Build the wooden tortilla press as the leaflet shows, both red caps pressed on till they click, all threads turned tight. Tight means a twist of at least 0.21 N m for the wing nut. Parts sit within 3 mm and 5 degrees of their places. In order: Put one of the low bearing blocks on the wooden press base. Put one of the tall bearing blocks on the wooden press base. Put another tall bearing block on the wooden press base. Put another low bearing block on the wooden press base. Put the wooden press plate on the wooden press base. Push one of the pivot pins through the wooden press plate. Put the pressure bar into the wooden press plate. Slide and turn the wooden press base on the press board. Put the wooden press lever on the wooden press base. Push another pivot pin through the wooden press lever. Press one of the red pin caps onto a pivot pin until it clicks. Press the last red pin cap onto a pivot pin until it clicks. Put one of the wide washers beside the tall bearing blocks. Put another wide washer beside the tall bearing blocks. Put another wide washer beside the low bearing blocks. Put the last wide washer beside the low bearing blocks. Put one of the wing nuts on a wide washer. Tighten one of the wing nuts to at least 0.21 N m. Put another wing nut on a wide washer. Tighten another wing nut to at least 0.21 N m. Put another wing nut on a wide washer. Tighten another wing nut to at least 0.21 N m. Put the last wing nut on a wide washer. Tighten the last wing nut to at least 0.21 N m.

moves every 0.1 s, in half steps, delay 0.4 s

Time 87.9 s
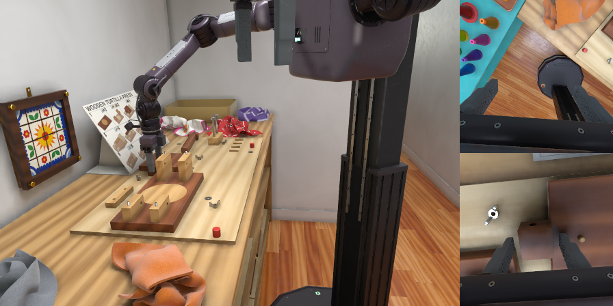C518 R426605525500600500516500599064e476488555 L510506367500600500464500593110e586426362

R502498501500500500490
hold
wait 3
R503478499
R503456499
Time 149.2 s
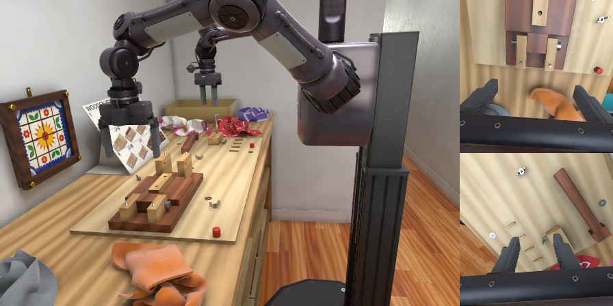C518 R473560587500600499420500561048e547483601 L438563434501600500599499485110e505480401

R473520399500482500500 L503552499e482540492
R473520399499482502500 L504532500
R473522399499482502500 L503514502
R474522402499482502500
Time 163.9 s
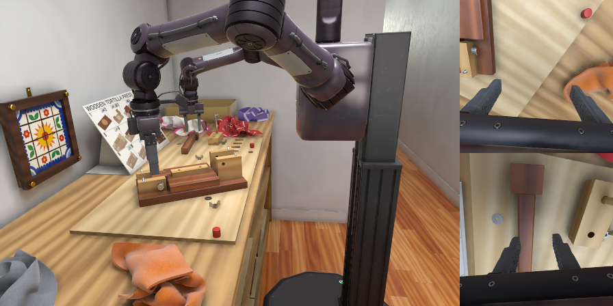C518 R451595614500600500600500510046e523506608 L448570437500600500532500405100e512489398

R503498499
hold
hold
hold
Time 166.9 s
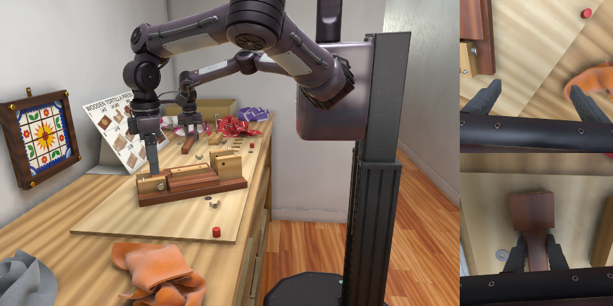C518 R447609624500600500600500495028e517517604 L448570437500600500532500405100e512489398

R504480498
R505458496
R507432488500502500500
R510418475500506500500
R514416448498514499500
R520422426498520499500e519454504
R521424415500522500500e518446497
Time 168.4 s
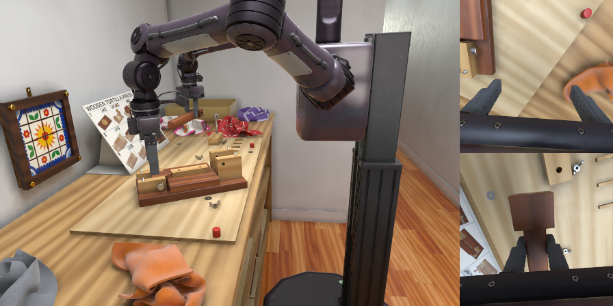C518 R454572592500600501594501465028e527492605 L448570437500600500532500405100e512489398

R526498390498528499500e478488462
R527498389499530502500e475494460
R526500390499530502500e477488452
R526502390497530501500e474490446
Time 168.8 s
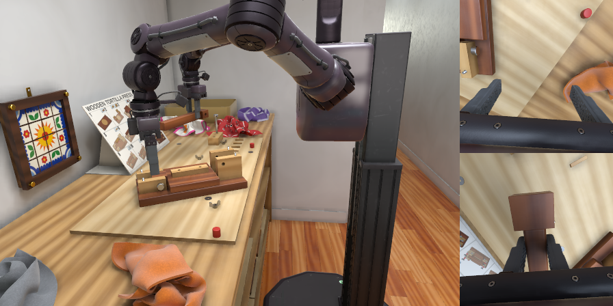C518 R459569568500600500584500445028e527486600 L448570436500600500532500405100e512489398

R526504390497530501500
R527510393498528499500
R525518397498528499500
R525526397499530502500e464522438
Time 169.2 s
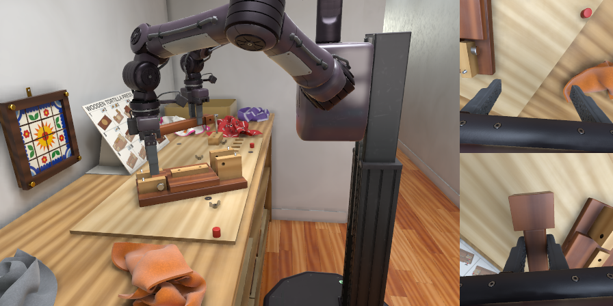C518 R464570544500600501569501428028e523483591 L448570436500600500532500405100e512489398

R526530399499528502500e467524433
R524530410497524501500e472526436
R519526423497522501500e477526443
R515518446499516502500e485520459
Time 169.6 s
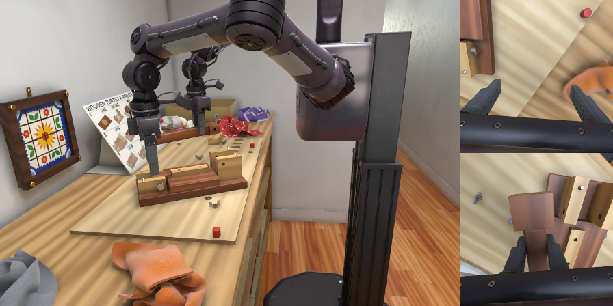C518 R469573520501600501551500414028e515485579 L448570436500600500532500405100e512489398

R509510468499508502500e491512472
R505502487
hold
hold
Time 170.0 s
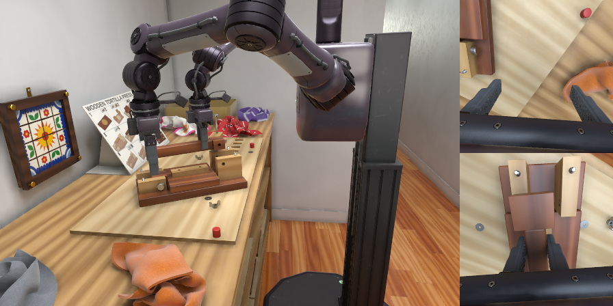C518 R473579502500600501536500407028e509490565 L448570436500600500532500405100e512489399

hold
hold
hold
R501498503499502502500
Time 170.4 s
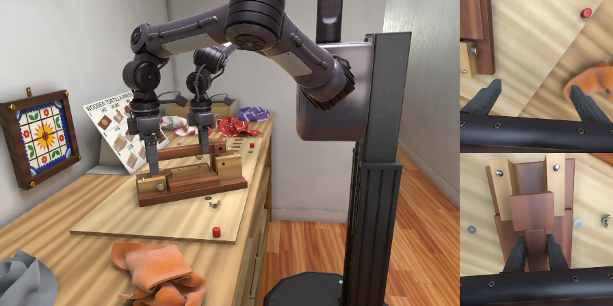C518 R474581498500600500533500406028e508491561 L448570436500600500532500405100e512489399

R499498506
hold
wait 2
R505500503
R506504506499498502500
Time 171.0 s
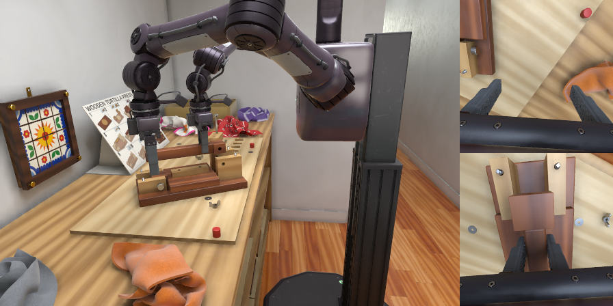C518 R474581498500600500532500405028e508491562 L448570436500600500532500405100e512489399

R504506505
R502508504499500502500
R502508501
R502508501
R503508502
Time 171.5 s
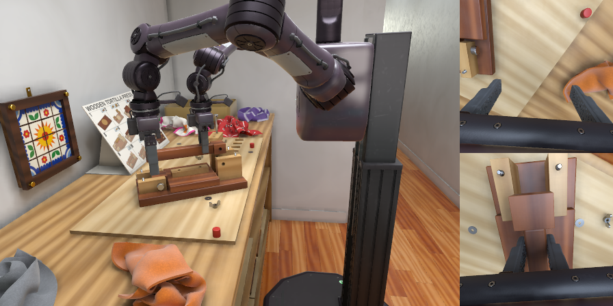C518 R474582499499600500533500406028e508492563 L448570436500600500532500405100e512489399

R503510502
hold
hold
hold
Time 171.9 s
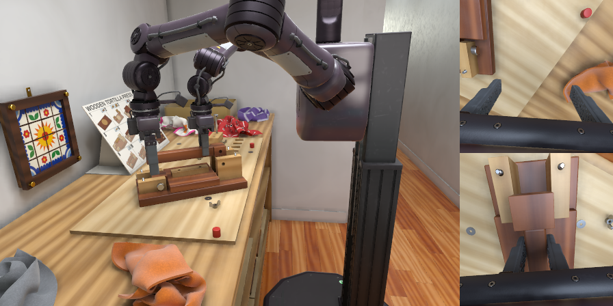C518 R474584499499600500533500406028e508493563 L448570436500600500532500405100e512489399

hold
R502512501
R502524501
R501526503
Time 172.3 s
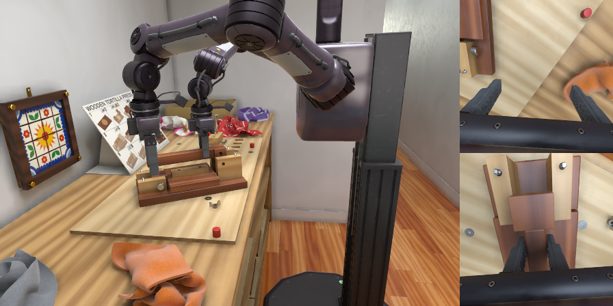C518 R474585499499600500533500406028e507494563 L448570436500600500532500405100e512489399

R501520503
R503514502
R503508502
hold
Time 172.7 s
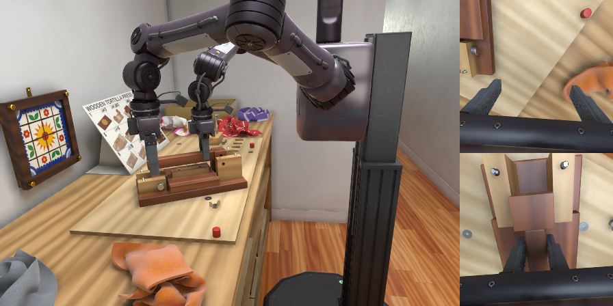C518 R474588499499600500533500406028e507495563 L448570436500600500532500405100e512489399

hold
hold
R503498502500500500517
hold
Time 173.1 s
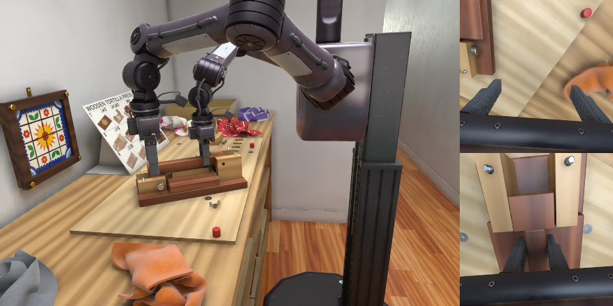C518 R474592499499600500533500406028e506498563 L448570436500600500532500405100e512489399

hold
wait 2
R502498501
hold
hold
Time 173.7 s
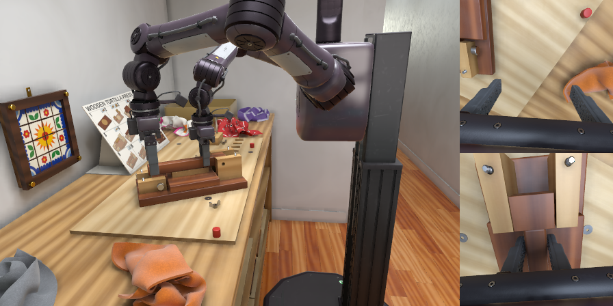C518 R474592499499600500533500406039e506498563 L448570436500600500532500405100e512489399

hold
R503480502
R502458504e510474499
R503440515
R504436530
R502452564
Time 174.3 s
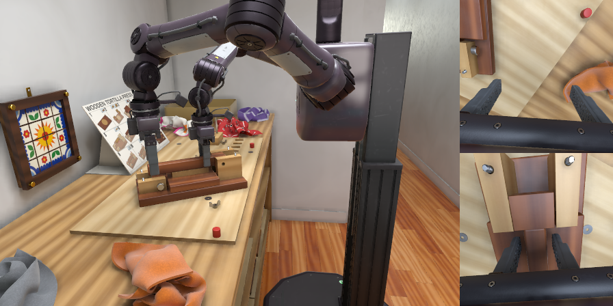C518 R474592499499600500533500406045e506498563 L448570436500600500532500405100e512489399

R502474596
R502486612e530488584
R505490616e542478575
R506488614e549474567
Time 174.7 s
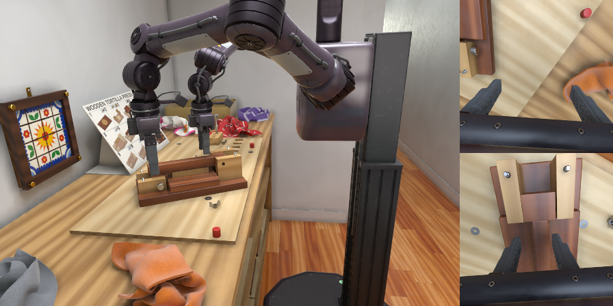C518 R474581502499600500533500406045e509491566 L448570436500600500532500405100e512489399

R505486611e548484565
R504488613e545494565
R502490617e546500561
R502488617
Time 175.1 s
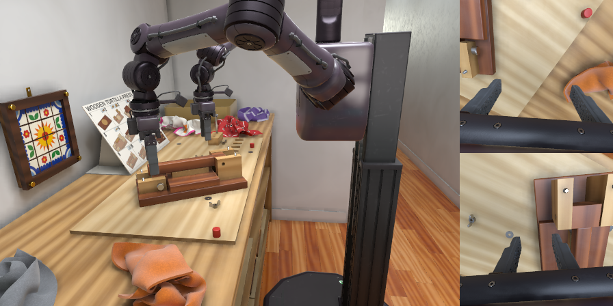C518 R474577521499600499533500406045e516487584 L448570437500600500532500405100e512489399

R503488615
R504488613503500499500
R504488613e541504533
R504488613e539502529
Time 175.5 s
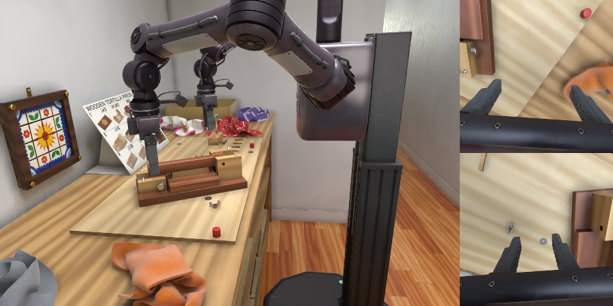C518 R474574549499600499533500406045e528485600 L448570436500600500532500405100e512489398

R502488612e533506526
R504490601e526506519
R504492585e516506512
R503492559e507502504
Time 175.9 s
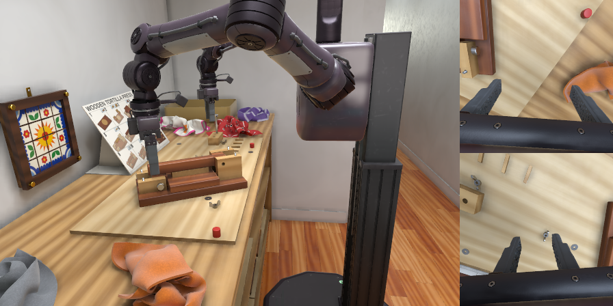C518 R475572574499600500533500406045e539486611 L448570437500600500532500405100e512489398

R502494536
R503496515
hold
hold
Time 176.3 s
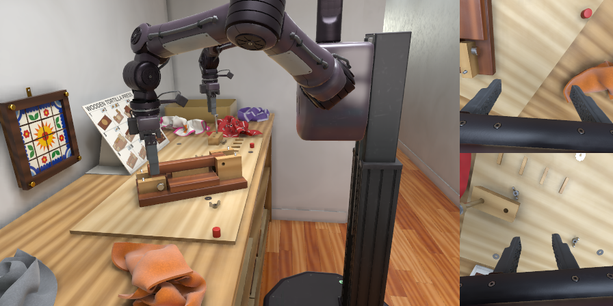C518 R475570597499600500533500406045e547488616 L448570437500600500532500405100e512489398

hold
hold
hold
R502500497
hold
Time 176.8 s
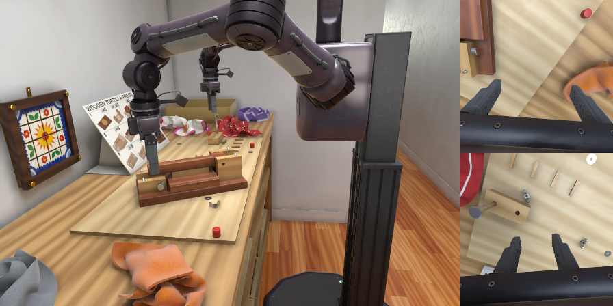C518 R475569601499600500533500406045e548488617 L448570437500600500532500405100e512489399

R503498499
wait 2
B501498496
B502491486
B504481472
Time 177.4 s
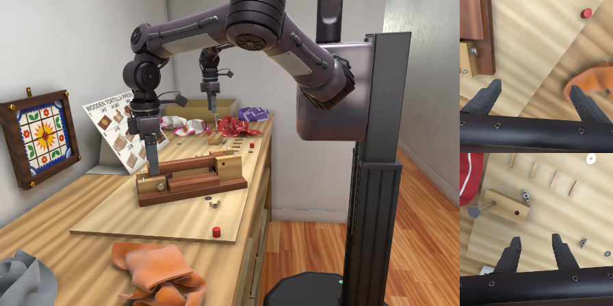C518 R475569601499600500533500406045e548488617 L448570437500600500532500405100e512489399

B507472459
B508465447
B509458437
B509454432
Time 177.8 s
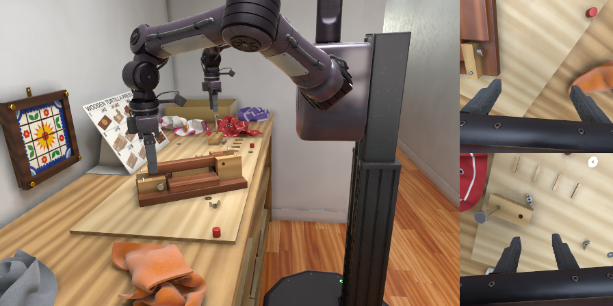C518 R477569603500600501531501405045e550488619 L447570439500600500530501405100e510489401

R504496498500500500500 B510452429
B510453429
R504498498 B509456432
B508460438
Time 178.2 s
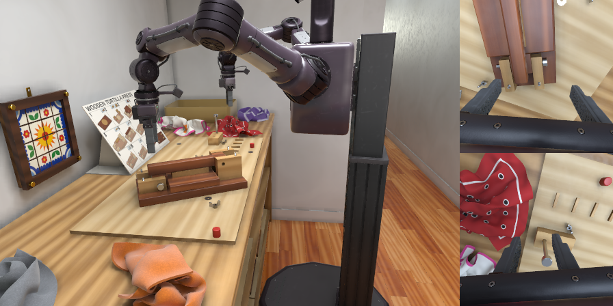C518 R497570640500600500514500401045e568488638 L438570484500600500512500401100e495489429

B507466448
B506473460
B504482473
B502492487
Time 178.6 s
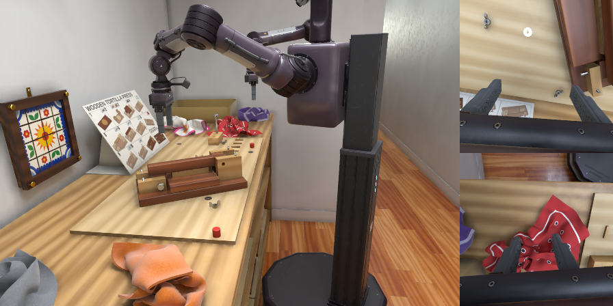C518 R529570676500600500492500400045e598488659 L438570536500600500491500400100e482489470

hold
hold
hold
hold
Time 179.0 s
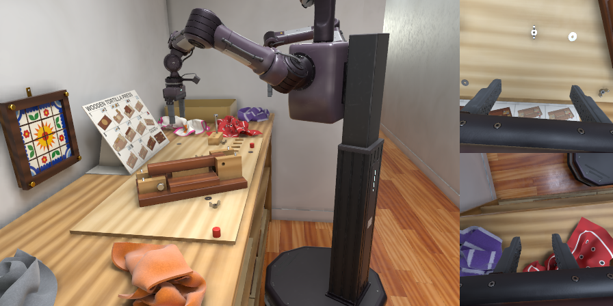C518 R549570692500600500481500402045e618488668 L444569563499600500480500402100e479489496

hold
hold
hold
hold
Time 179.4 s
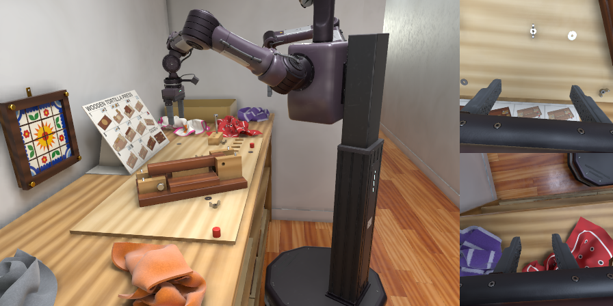C518 R548569690500600500482501402045e618488668 L442570561500600500481500402100e479489497

L515500518502504508460
L532502544505510519460
L549502572508518530460
L559502590510522536460
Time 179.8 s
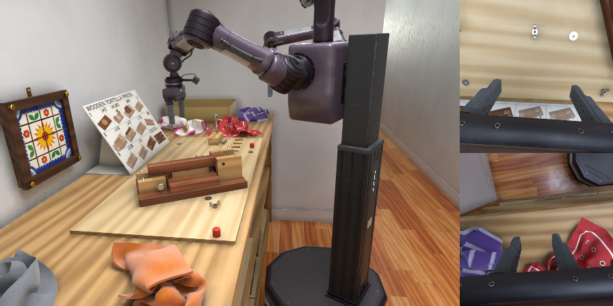C518 R548570691500600500481500402045e619488668 L443570562500600500480500402100e479489497

L565502595513522538460e503476550
L566504598515522539471
L566502598517522538500
L568502599520524537500
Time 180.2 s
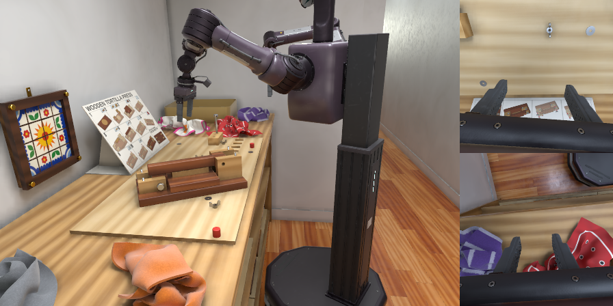C518 R548569691500600500481500402045e619488668 L450570573483598505471500404076e479488498

L568500599521524535500e517480598
L567498596522522534500e526480607
L565498588521520531500e530490605
L556498576519518527500e529500593
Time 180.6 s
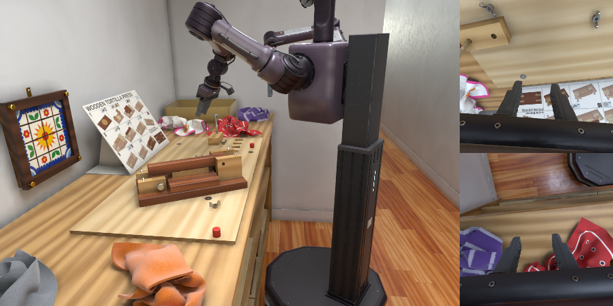C518 R548570691500600500481500402045e618488668 L465571595458588521455500411040e480483511

L538500554514514520500e524504567
L523498532510508510500
L510498510504504505500
hold
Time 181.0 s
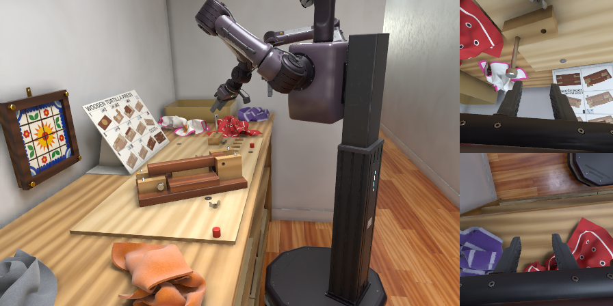C518 R548570691500600500481500402045e618488668 L479571616443571541441500419040e485479533

hold
hold
hold
hold
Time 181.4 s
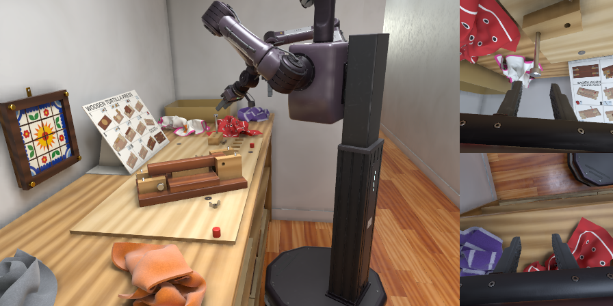C518 R548570691500600500481500402045e618488668 L483571623440564548437500422040e490479544

hold
L499500495
hold
hold
hold
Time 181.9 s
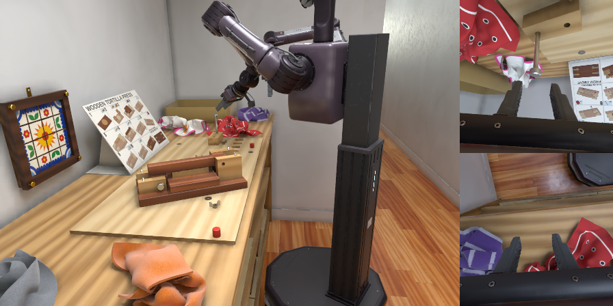C518 R548570691500600500481500402045e618488668 L483571623440564548437500422040e490479544

L492508507
L482518515
L474528522
L470532524
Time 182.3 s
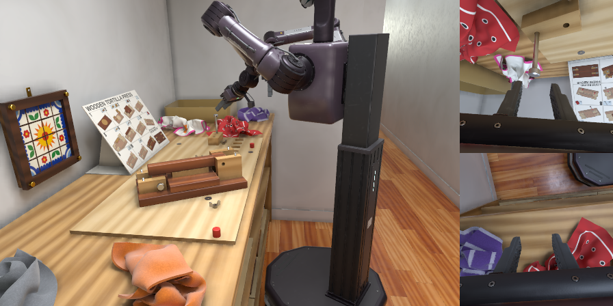C518 R548570691500600500481500402045e618488668 L483571622440564548437500422040e489479543

L476526518
L483518509
L494506503
L498500499
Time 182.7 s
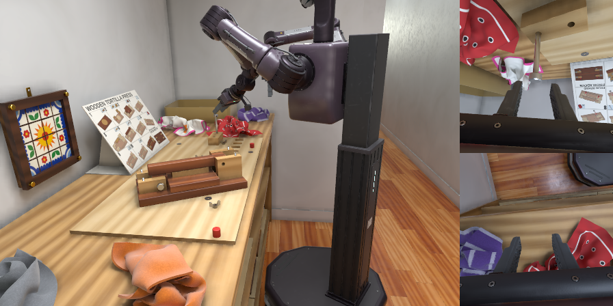C518 R548570691500600500481500402045e618488668 L478576627440564548437500422040e488482545

hold
L499498497500500500460
hold
hold
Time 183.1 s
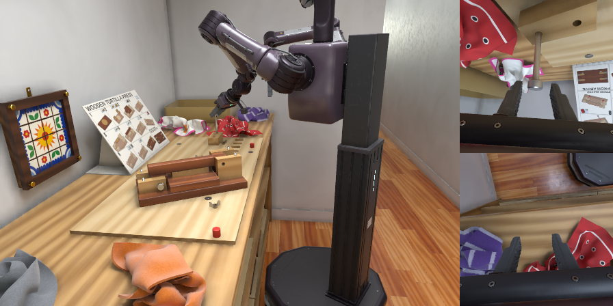C518 R548570691500600500481500402045e619488668 L475580629440564548437500422040e486486547

L502498497
hold
hold
hold
hold
